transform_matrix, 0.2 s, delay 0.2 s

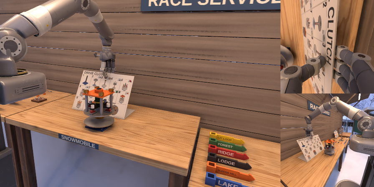R 740 -21 252, 0 0 -100, 100 -1 0, 2, tips 0 -15 175, 30 9 179, 0 10 179, -30 10 179. Base. Camera -411 -714 496, 90 34 -27, 36 -93 5
matrix: 0.013 1.000 -0.001 0.740 1.000 -0.013 -0.003 -0.021 -0.003 -0.001 -1.000 0.252; gripper: 0.002; thumb: 0.000 -0.015 0.175; index: 0.030 0.009 0.179; middle: 0.000 0.010 0.179; ring: -0.030 0.010 0.179
base: 0.000 0.000 0.000

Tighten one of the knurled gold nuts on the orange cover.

matrix: 0.013 1.000 0.001 0.738 1.000 -0.013 -0.002 -0.020 -0.002 0.001 -1.000 0.251; gripper: 0.033; thumb: 0.000 -0.034 0.176; index: 0.030 0.032 0.177; middle: 0.000 0.028 0.178; ring: -0.030 0.032 0.177
